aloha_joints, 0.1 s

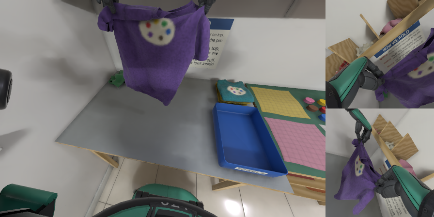R joints 106 35 -60 88 92 -73 5, 544 -37 486, 18 19 -96, 61 75 26, 0, tips 15 37 125, 21 50 126, 3 48 126, -13 47 122, -28 49 110. L joints 90 49 -37 107 58 -96 35, 542 223 486, 31 -3 -95, -95 7 -31, 0, tips 16 -37 125, 22 -51 126, 4 -52 126, -13 -47 122, -28 -49 109. Torso joints 258. Base. Head 9 43. Camera 129 13 527, 64 11 -76, 15 -99 -2
[1.562, 0.854, -0.652, 1.860, 1.017, -1.667, 0.616, 0.00, 0.016, -0.037, 0.125, 0.022, -0.051, 0.126, 0.004, -0.052, 0.126, -0.013, -0.047, 0.122, -0.028, -0.049, 0.109, 1.850, 0.618, -1.052, 1.533, 1.609, -1.282, 0.090, 0.00, 0.015, 0.037, 0.125, 0.021, 0.050, 0.126, 0.003, 0.048, 0.126, -0.013, 0.047, 0.122, -0.028, 0.049, 0.110, 0.258, 0.000, 0.000, 0.000, 0.151, 0.751]

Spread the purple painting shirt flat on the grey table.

[1.562, 0.854, -0.651, 1.860, 1.017, -1.667, 0.615, 0.00, 0.019, -0.072, 0.108, 0.019, -0.031, 0.117, 0.005, -0.041, 0.121, -0.013, -0.047, 0.122, -0.028, -0.050, 0.109, 1.851, 0.618, -1.052, 1.533, 1.609, -1.282, 0.090, 0.00, 0.019, 0.073, 0.108, 0.019, 0.030, 0.116, 0.005, 0.039, 0.120, -0.013, 0.047, 0.122, -0.028, 0.049, 0.110, 0.258, 0.000, 0.000, 0.000, 0.149, 0.750]
